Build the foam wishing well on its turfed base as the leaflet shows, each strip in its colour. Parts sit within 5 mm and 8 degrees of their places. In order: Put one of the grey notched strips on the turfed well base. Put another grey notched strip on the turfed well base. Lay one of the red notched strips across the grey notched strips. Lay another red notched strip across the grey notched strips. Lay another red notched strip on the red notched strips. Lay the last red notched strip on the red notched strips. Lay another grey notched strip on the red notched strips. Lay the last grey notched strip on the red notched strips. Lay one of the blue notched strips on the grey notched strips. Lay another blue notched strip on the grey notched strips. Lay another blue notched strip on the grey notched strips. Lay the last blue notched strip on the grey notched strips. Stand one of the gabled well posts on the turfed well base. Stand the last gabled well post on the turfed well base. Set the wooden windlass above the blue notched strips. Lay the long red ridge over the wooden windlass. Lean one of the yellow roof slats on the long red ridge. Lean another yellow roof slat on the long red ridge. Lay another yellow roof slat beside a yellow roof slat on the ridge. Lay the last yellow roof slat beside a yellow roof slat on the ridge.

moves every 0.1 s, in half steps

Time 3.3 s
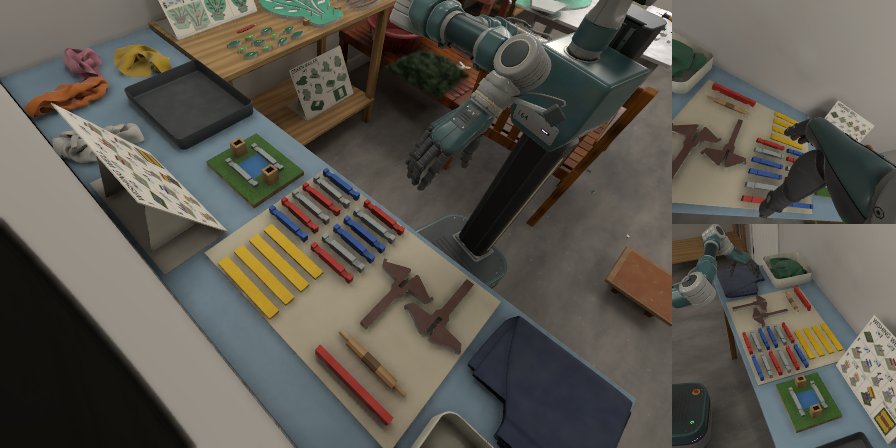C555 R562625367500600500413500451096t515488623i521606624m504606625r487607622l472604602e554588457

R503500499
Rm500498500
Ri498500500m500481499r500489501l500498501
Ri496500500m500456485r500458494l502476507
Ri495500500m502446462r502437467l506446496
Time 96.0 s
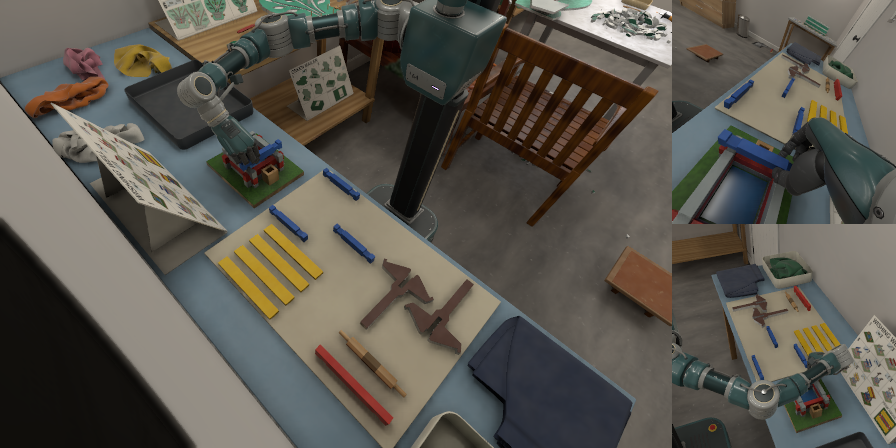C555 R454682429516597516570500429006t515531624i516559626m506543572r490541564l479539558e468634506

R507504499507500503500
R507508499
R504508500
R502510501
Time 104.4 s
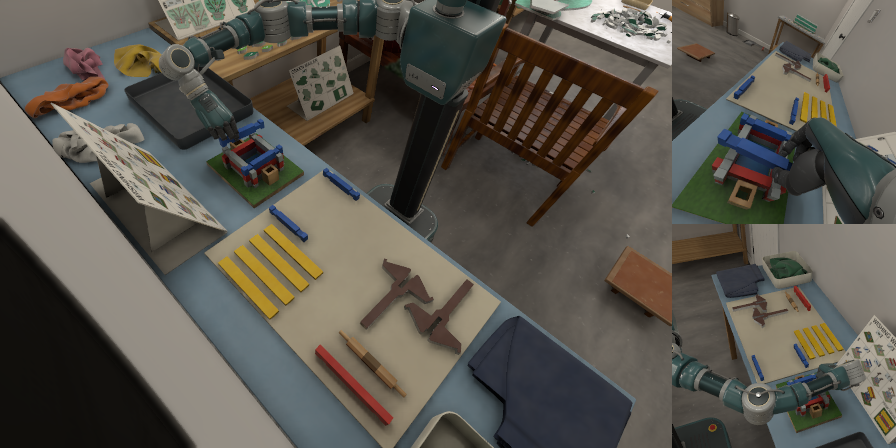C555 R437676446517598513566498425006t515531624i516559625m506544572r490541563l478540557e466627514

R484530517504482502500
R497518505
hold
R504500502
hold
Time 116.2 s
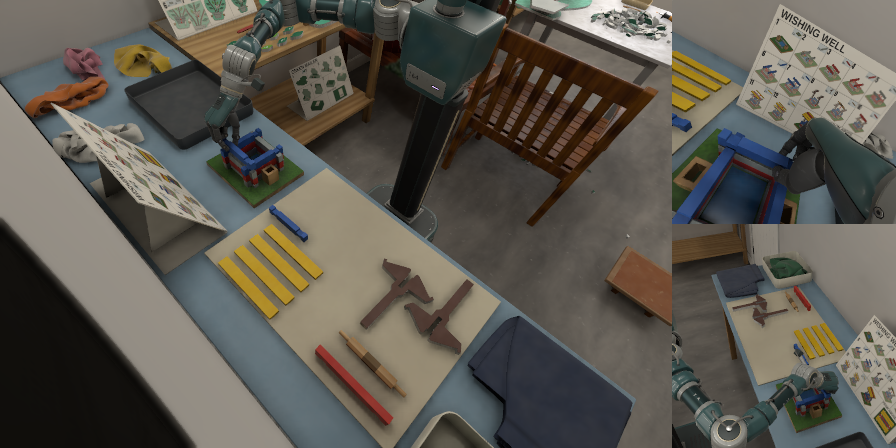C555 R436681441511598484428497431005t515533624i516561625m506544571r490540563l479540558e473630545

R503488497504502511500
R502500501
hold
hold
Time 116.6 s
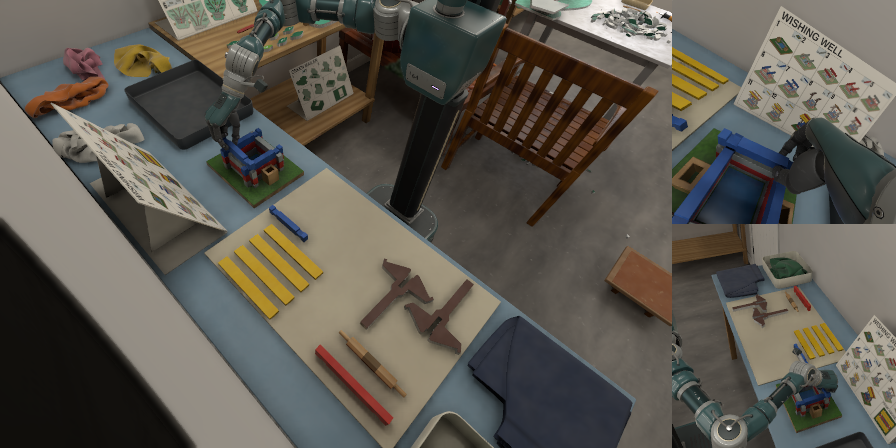C555 R436680441508599485428495431005t515533624i516561625m506544571r490540563l479540558e473630545

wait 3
R504500500500504496500
R504500500500506491500
R503500499
R503502499
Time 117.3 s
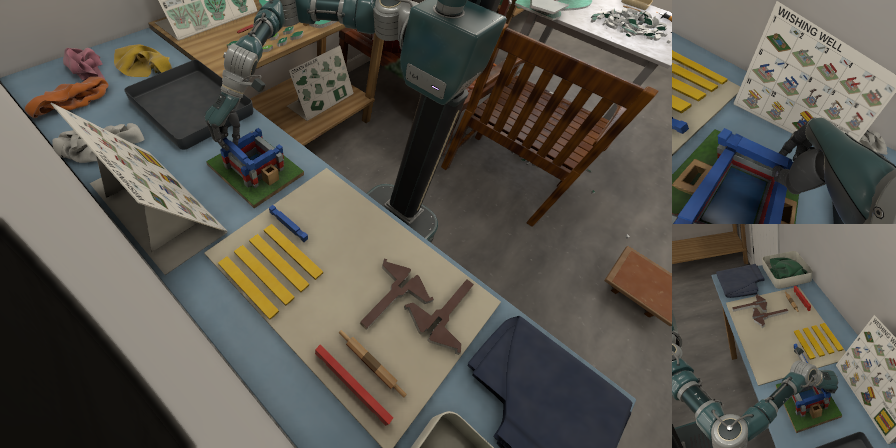C555 R436681441512598484426498433005t515533624i516561625m506544571r490540563l479540558e472630545

R503506499
R504510500
R503510499
R503510499
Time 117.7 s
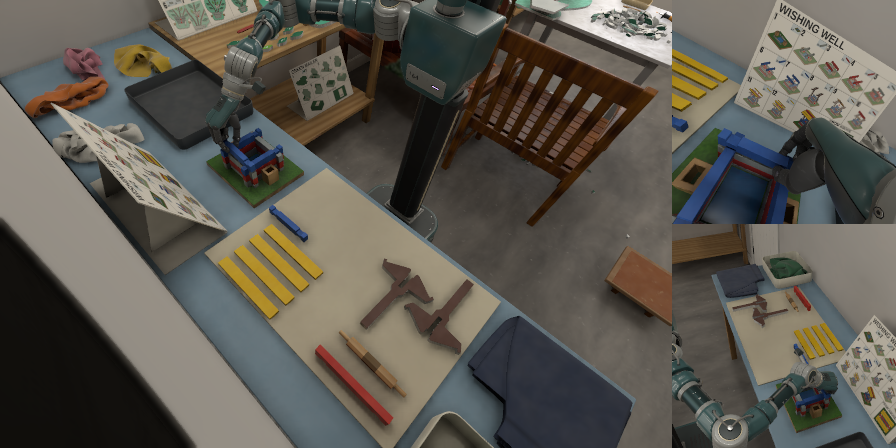C555 R436682441512598484426498433005t515533624i516561625m506544571r490540563l479540558e472630545

R502510501
R504508502
R504504502
hold
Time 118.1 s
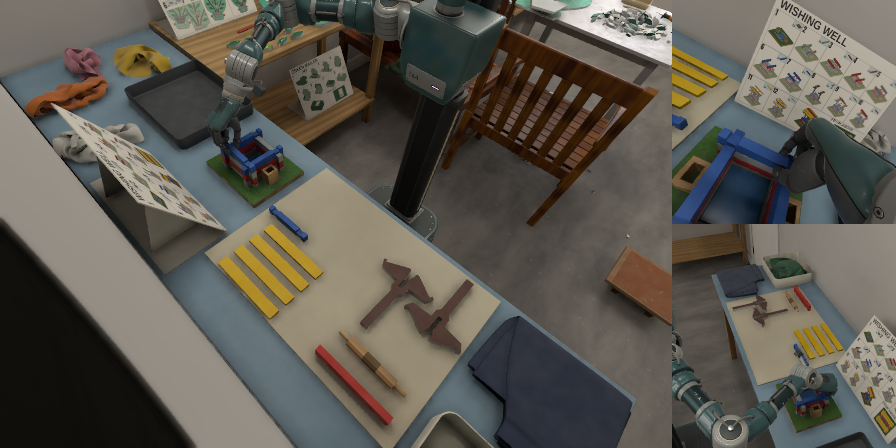C555 R436684441512598484426498433005t515533624i516561625m506544571r490540563l479540558e473631545

hold
R503498499
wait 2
Rt500501500i500499500
Rt499500500i500499500
Rt500499500i500501500
Rt500498500i500502500
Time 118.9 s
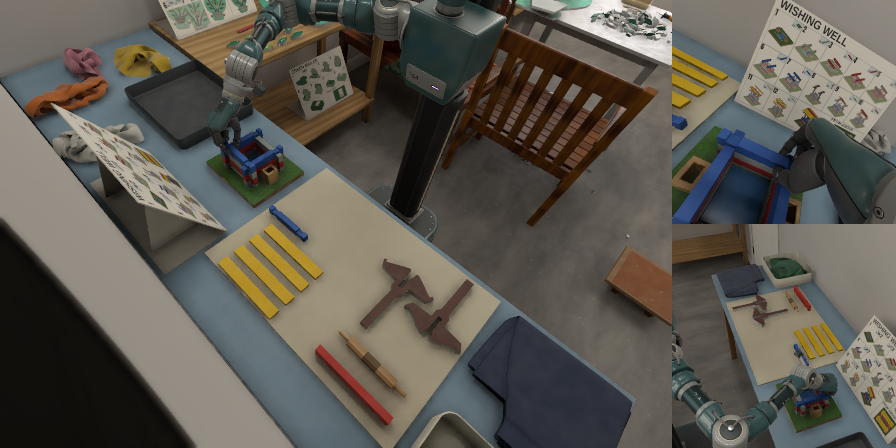C555 R436684441511598484426498433006t515532624i516561626m506544571r490540563l479540558e472631545

Rt501498500i500503500
Rt501497500i500504500
Rt500497500i499503500m500500501r500500501l500500501
Rm500500502r500500502
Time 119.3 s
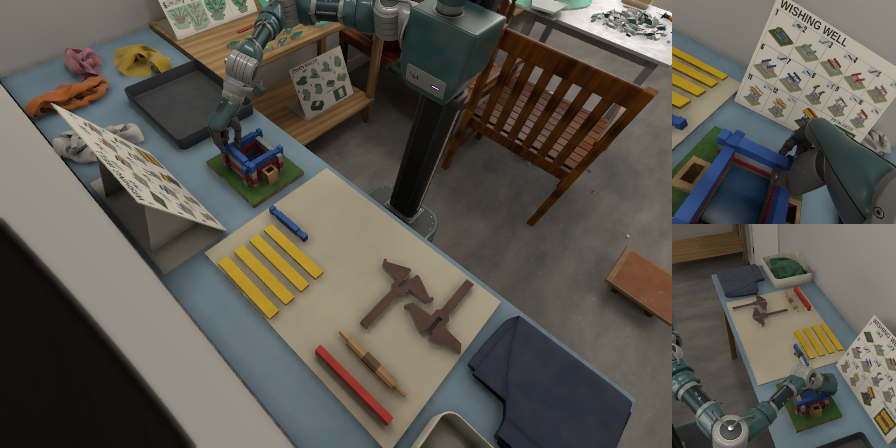C555 R436684441511598484426498433011t516529624i516565626m506544572r490540564l479540558e472631544

hold
Rm500500502l500499501
R505486498
R507462494
R523450475500498500500
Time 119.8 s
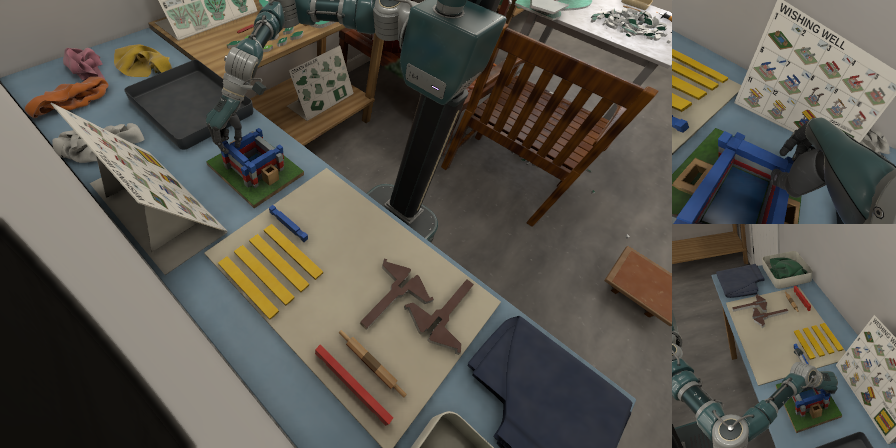C555 R436681440511598484426498433012t515528624i515566626m506544574r490540565l478539559e472630544

R548456443r500500501e484492458
R570472416501496498500
R579490406
R581508405501496498500
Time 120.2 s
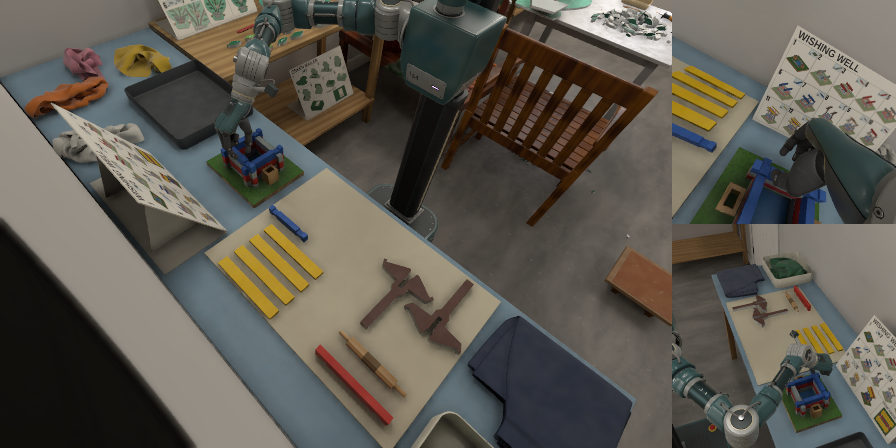C555 R449675425513598485427499432012t515528624i515566626m506544574r490540566l478539559e469630532

R581520405
R579530406500496500500e494522407
R578538408498496499500e500522410
R569550417
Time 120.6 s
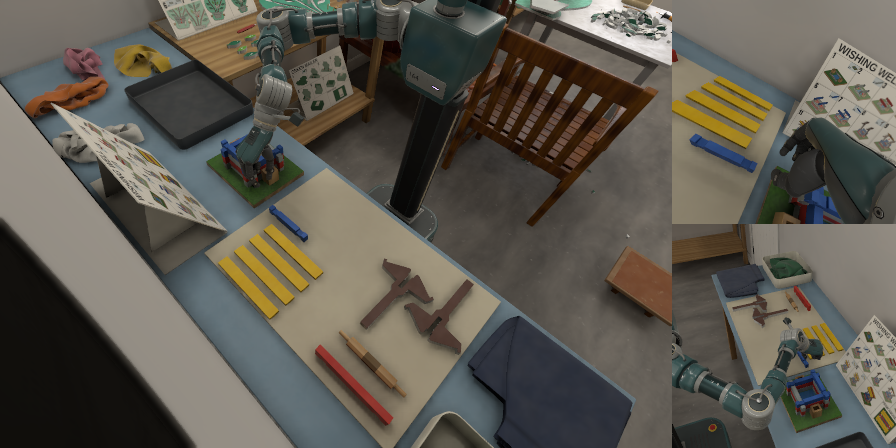C555 R465681405514598485429500429012t515528624i515566626m506544574r490540566l478539559e467635513

R559566430501498498500
R542570453501498498500
R522558477
R510538493
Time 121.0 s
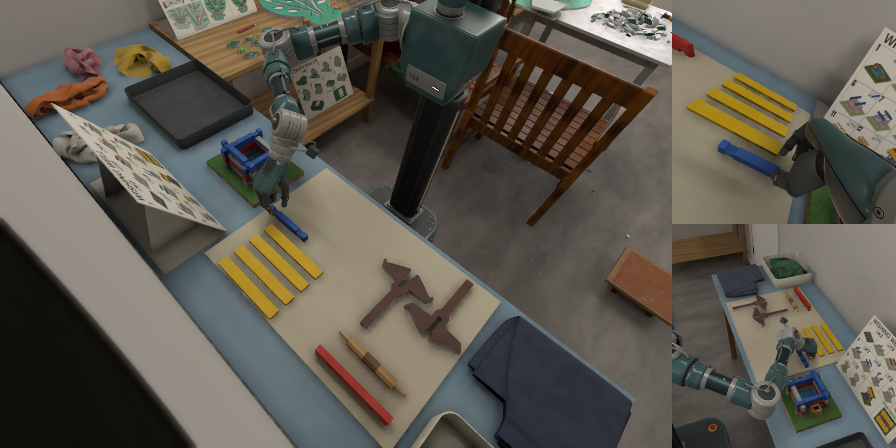C555 R474695394515598486430501429012t515528624i515566626m506544574r490540566l478539559e470643501

R504518500
hold
hold
hold
R502498501
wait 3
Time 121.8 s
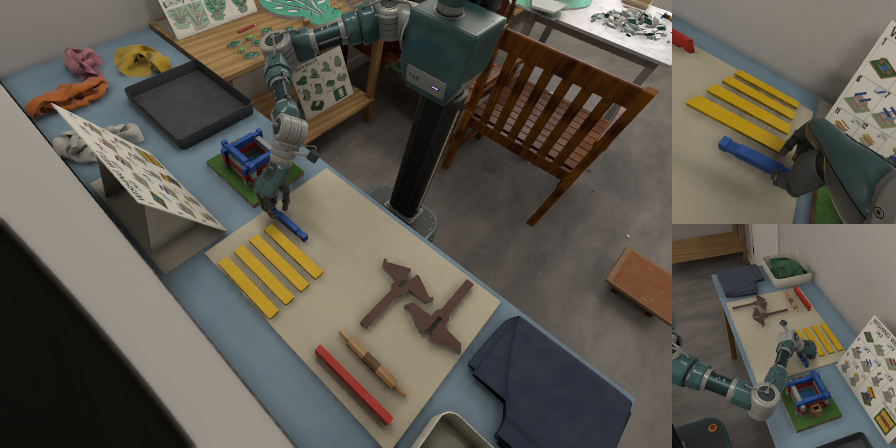C555 R474697394515598486430500429012t515528624i515566626m506544574r490540566l478539559e471644501

R504504502499498502500
R505512504499496502500
R505520504
R502524501
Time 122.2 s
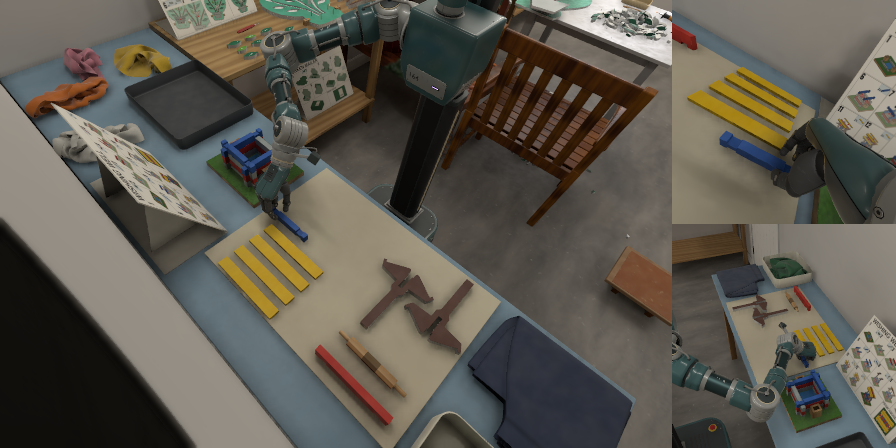C555 R474700395515598486431500427012t515528624i515566626m506544574r490540566l478539559e471645502

R503520499
R503514499
hold
hold
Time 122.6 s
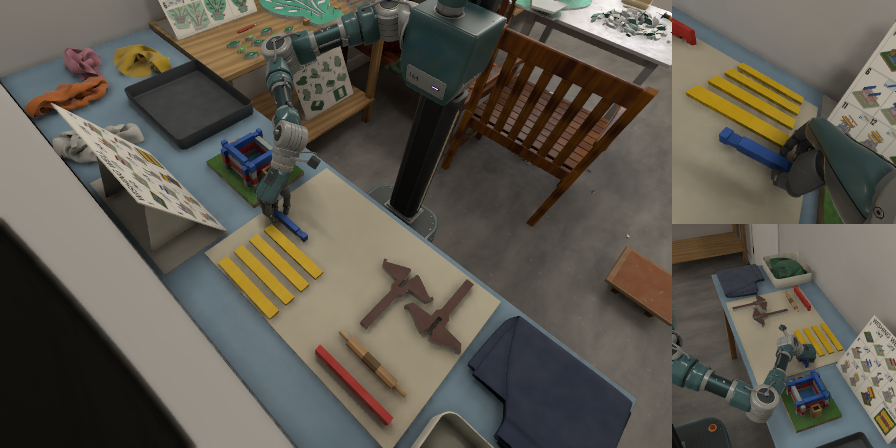C555 R474703395515598486431500427012t515528624i515566626m506544574r490540566l478539559e471647502

hold
Rt500505500i500494500
hold
Ri501494500
Rt500504500i501494500
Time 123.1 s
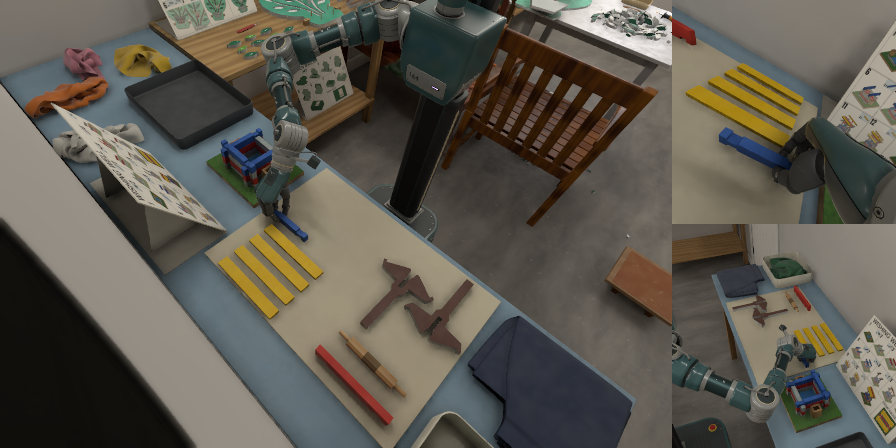C555 R474703395515598486431500427006t515532624i516561626m506544574r490540566l478539559e471647502

Rt500501499i501497499r500500499
Rm500500498l501500499
R502488501i500498499r500500498e496488498
R503466503t500502500m500500498l500501499
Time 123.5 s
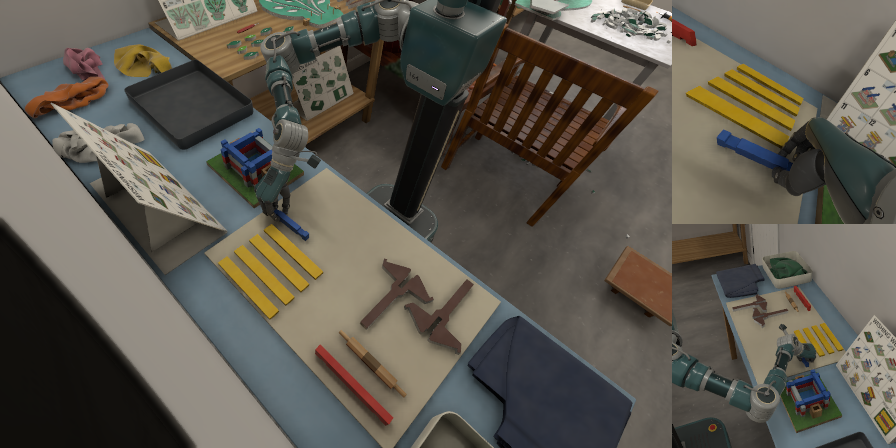C555 R474701395515598486431500427006t515531624i516560626m506544573r491540565l479539558e471646502

R498440514l500501499
R491422533
R483414556500502500500
R476418579
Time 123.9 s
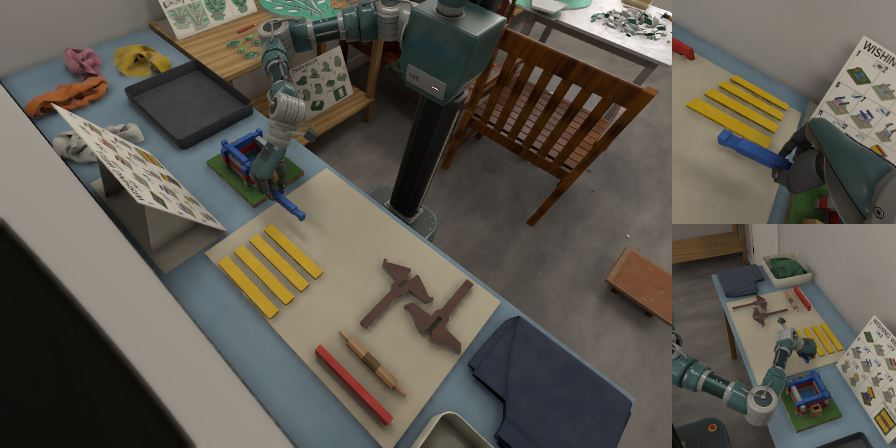C555 R471685403514598485430499428006t515531625i516560626m506544572r491540564l479540558e468639509

R472430595501502498500e492454598
R469442605
R468452608501502498500
R466460612
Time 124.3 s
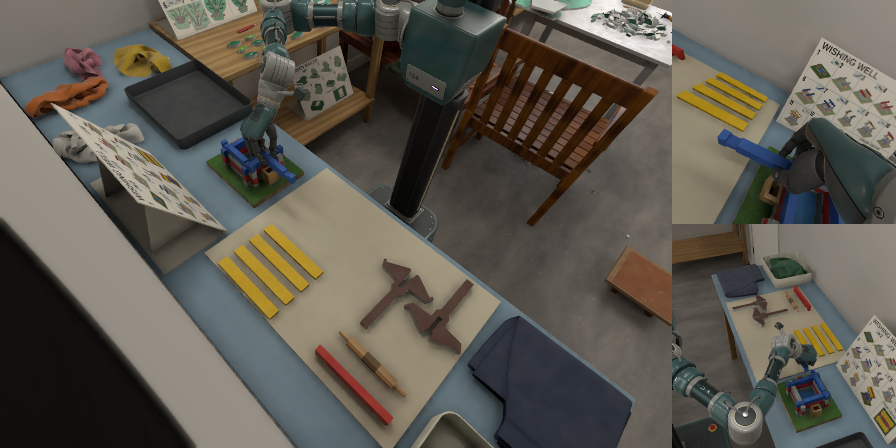C555 R464673426515598485429500429006t515531625i516560626m506544572r491540564l479540558e468631531

R467470615500502500500
R466478616
R466490612
R467506604501502498500
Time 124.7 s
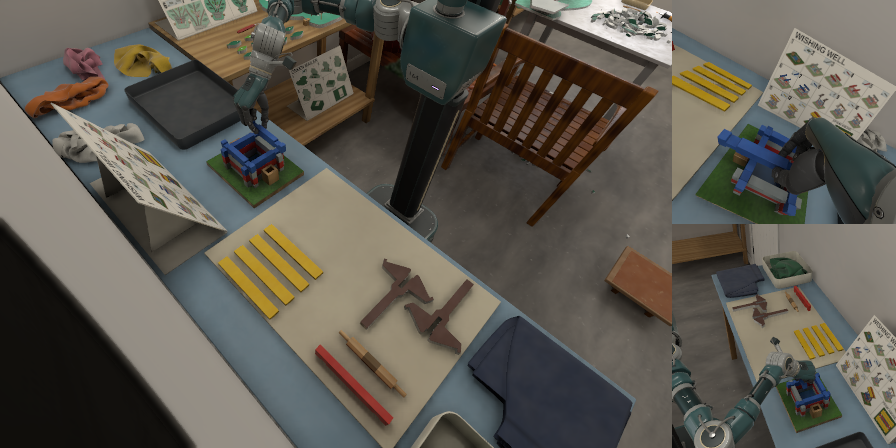C555 R456670450515598484429500430006t515531625i516560626m506544572r491540564l479540558e477625555

R476522579
R488534545
R497532516500500500500
hold
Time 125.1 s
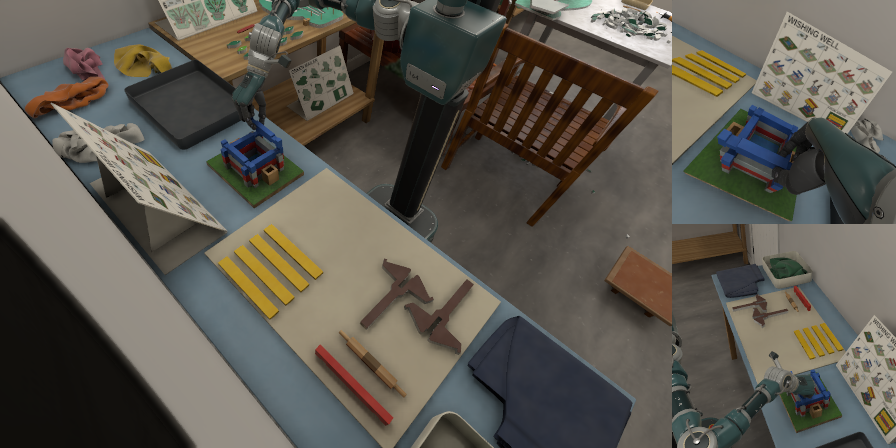C555 R453676459516597484428500430006t515531625i516560626m506544572r491540564l479540558e482623564

R503502499
hold
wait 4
R501504498501502498500
R502510496503502497500
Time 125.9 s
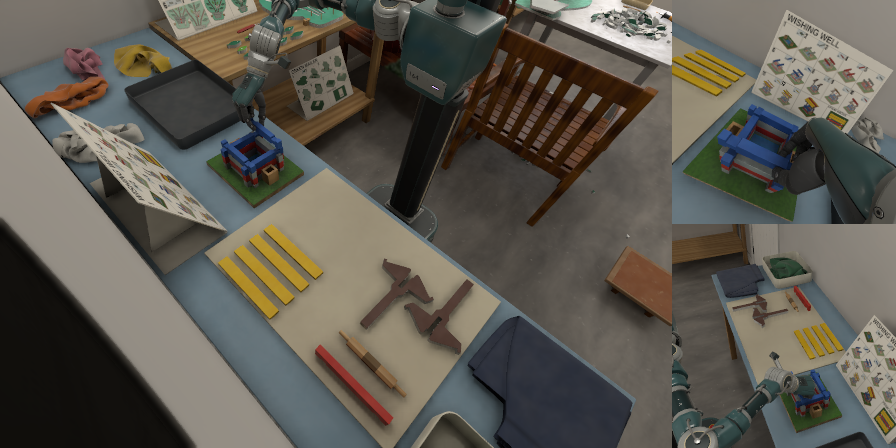C555 R453677458516597485428501431006t515531625i516560626m506544572r491540564l479540558e482624564

R502520496
R501526498
R502524501
R504518502
